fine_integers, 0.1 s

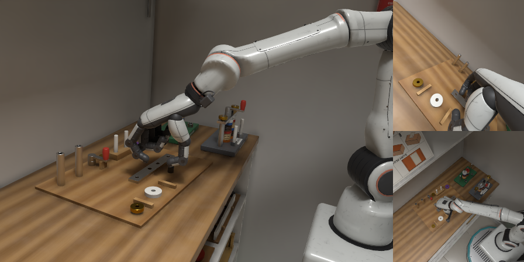R 566 257 921, 0 -1 -100, 96 28 0, 26, tips 23 33 155, 24 99 156, 9 62 105, -14 57 93, -30 56 85. Base. Camera 168 930 1276, 39 -87 -31, -90 -43 9
56620,25712,92149,18760,25091,-93,2601,2344,3333,15513,2390,9928,15578,857,6200,10514,-1383,5728,9344,-3004,5553,8467,0,0,0

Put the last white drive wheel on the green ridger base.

55196,29164,90459,19156,24938,-33,2590,2342,3341,15512,2392,9932,15574,854,6201,10527,-1386,5731,9353,-2971,5555,8476,2,10,-2
